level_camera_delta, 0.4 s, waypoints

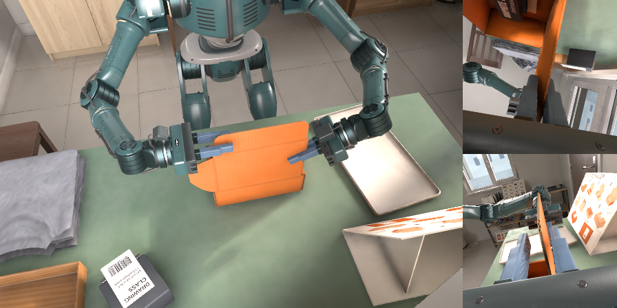R -40 612 522, 98 0 18, 18 1 -98, 26. L 116 710 551, -89 42 -15, 17 2 -98, 8. Base. Camera 1617, -4 78 62, 100 5 0

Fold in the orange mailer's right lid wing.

R442502481500502504530 L500500500500500500492 B500500500
